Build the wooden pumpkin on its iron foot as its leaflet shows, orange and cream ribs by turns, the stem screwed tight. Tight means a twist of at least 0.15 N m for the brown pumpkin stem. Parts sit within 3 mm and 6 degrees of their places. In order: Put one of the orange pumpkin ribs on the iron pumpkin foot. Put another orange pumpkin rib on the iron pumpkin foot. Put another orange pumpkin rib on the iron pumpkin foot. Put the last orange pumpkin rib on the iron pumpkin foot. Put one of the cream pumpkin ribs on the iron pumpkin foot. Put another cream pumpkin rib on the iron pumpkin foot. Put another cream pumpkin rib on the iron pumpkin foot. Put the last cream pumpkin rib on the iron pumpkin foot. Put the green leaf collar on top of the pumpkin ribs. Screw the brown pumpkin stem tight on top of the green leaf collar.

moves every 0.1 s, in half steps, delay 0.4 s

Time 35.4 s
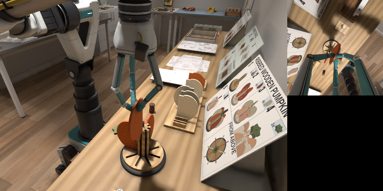C532 R493568341499600503406498533000t500492698i503505698m496505698e409520342

R499584504
R499568504502500499500
R499546504
R499532502
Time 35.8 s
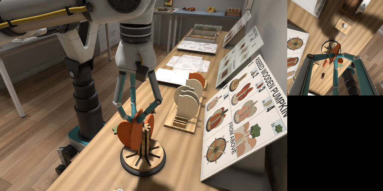C532 R493579341499600503406498533000t500492698i503505698m496505698e407523341

R499520504
R499516504
R499510504
R499506504
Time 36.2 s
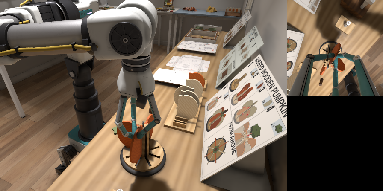C532 R493592341499600504406498533000t500492698i503505698m496505698e406528340

hold
hold
hold
Rt500523490i473482484m527482485
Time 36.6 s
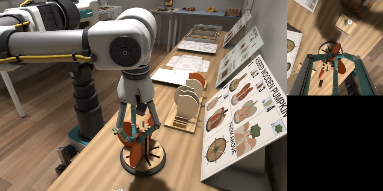C532 R493595341499600504406498533000t500492698i503505698m496505698e405529340

Rt500508497i490494496m510494496
Rt500499500i501500500m499500500
Rt500499500i501500500m499500500
Rt500499500i501500500m499500500
Rt500499500i501500500m499500500
R499498502t500495500i506503500m495502500
Rt500491500i511504499m493503500
Rt500493501i510503500m493502501
Rt500498501i505501501
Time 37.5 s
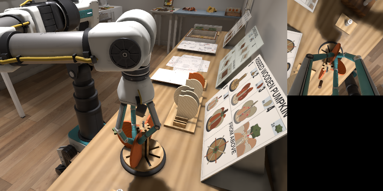C532 R493596341499600504406498533006t500489698i505507699m494506699e405530340

Ri501499501
R497498503m499500500
R497494505t500497500i502501500m496502500
R495480505i503502500m496502500
